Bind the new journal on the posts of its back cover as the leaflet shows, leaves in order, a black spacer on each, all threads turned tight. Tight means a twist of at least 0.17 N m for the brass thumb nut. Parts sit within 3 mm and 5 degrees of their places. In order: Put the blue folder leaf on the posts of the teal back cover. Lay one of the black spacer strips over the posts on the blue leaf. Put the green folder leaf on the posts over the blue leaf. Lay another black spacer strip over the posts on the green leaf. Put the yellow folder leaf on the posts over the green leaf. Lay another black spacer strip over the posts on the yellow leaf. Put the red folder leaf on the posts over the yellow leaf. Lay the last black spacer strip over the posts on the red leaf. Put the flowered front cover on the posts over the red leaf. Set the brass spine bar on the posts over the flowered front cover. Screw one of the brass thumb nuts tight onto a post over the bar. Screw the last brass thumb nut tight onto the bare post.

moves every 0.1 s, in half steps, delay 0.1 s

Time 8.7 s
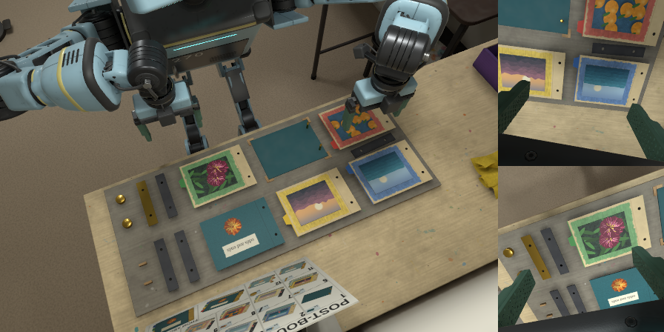C563 R449685366500600501596500529110e372642364 L560680367500600499596500529110e584645438

hold
B501502502
B505509506
B510517511
B514524516
B517528520
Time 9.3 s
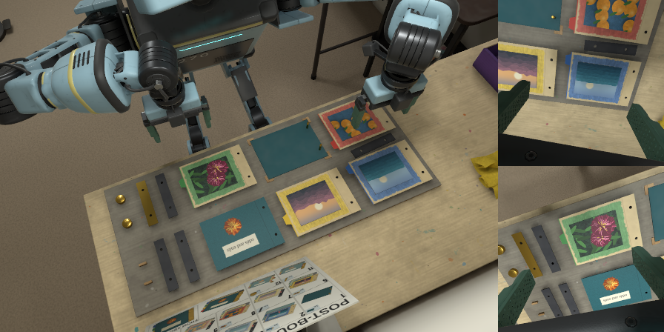C563 R459685364500600501595500532110e382642360 L570680369500600499595500532110e592645441

B518530521
B517529520
B515526517
B511519513
B507511508
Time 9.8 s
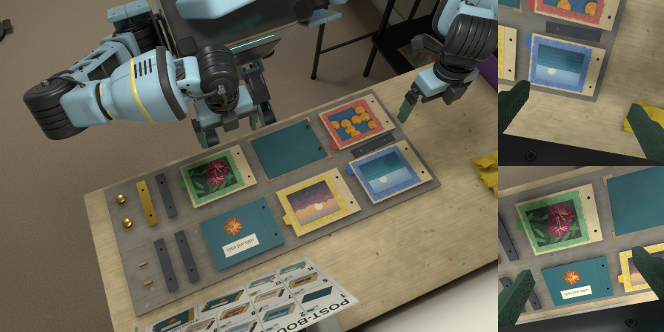C563 R484685362500600501592500539110e407642352 L594681374499600499592501539110e611645447

hold
hold
hold
hold
hold
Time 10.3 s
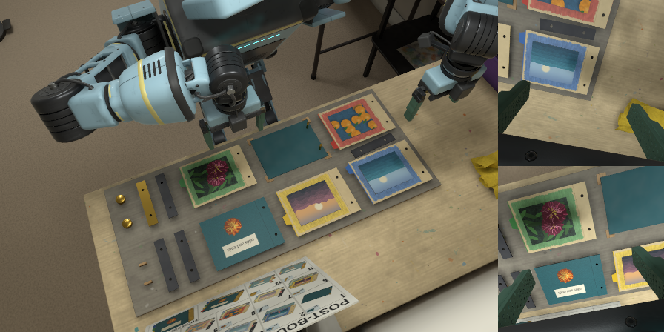C563 R485685362500600501592500539110e408642351 L595680374500600499592500539110e612645447

hold
hold
hold
E487498
E465495
E446492
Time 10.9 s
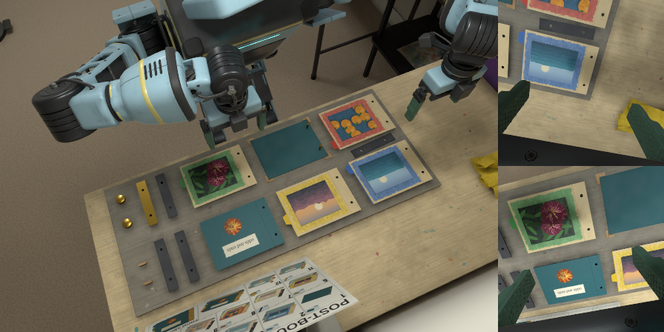C563 R485685362500600501592500539110e409642351 L595680374500600499592500539110e612645447

E444492
E461494
hold
hold
hold
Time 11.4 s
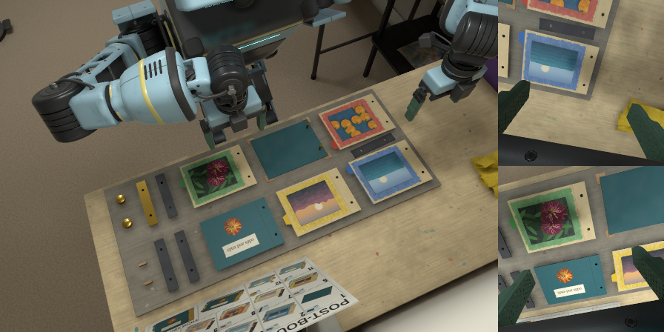C563 R485685362500600501592500539110e409642351 L595680374500600499592500539110e612645447

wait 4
R501500498
R504500495499500497500
R509502492496498494500
R513502487492498491500
R516502482491498489500
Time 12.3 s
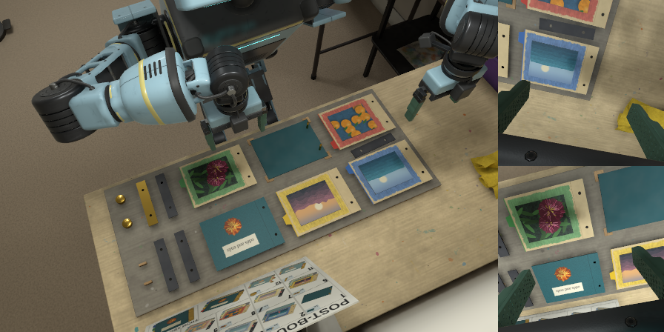C563 R486686360503600498592498540110e408643351 L595680374500600499592500539110e612645447

R520500477490496486500
R523500474487494483500
R529498472484494480500
R532494467482492479500e489500503
R535490463478490478500
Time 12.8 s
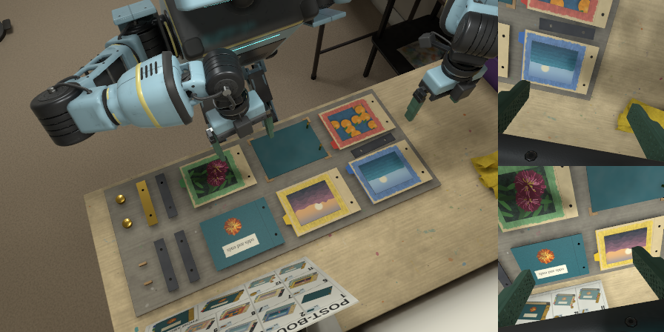C563 R493685354519597487589489545110e406644351 L595680374500600499592500539110e612645447

R537484460475490475500
R537480458473488472500
R539474458472486471500
R541466459467484472500
R541458461461480470500e482508503
